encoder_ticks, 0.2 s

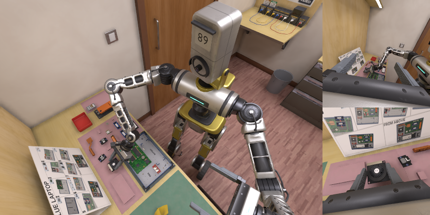R joints 80 47 -120 106 11 -62 -69, 529 -249 66, 75 -16 -64, -21 -98 0, 54. L joints 62 40 -8 85 -54 89 -38, 453 205 530, 5 -100 -7, -100 -4 -3, 110. Torso joints 459. Base. Camera 596 182 1020, -46 -38 -80, -61 79 -3
2957,2577,683,3250,2179,1345,1264,54,2755,2507,1963,3021,1438,3060,1617,110,459,0,0,2048

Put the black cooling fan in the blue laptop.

2945,2509,688,3294,2188,1242,1301,50,2756,2507,1962,3020,1438,3060,1618,110,459,0,0,2048
